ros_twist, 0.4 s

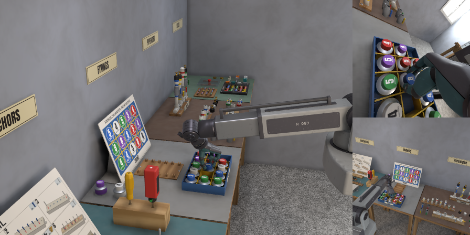R 598 -56 852, -1 0 -100, -66 -75 1, 25, tips 16 26 122, 24 66 123, 6 67 123, -8 29 64, -17 31 56. Base. Camera 428 1379 1639, 20 -91 -36, -98 -21 -1

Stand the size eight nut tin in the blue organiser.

twist: {linear: {x: -0.001, y: -0.001, z: 0.003}, angular: {x: 0.00, y: 0.00, z: 0.00}}
gripper: {position: 0.029}
thumb: {thumb_x: -0.002, thumb_y: -0.015, thumb_z: 0.003}
index: {index_x: 0.001, index_y: 0.012, index_z: 0.002}
middle: {middle_x: 0.000, middle_y: 0.011, middle_z: 0.003}
ring: {ring_x: 0.001, ring_y: -0.001, ring_z: 0.001}
little: {little_x: 0.000, little_y: 0.000, little_z: 0.000}
cmd_vel: {linear: {x: 0.000, y: 0.000}, angular: {z: 0.000}}
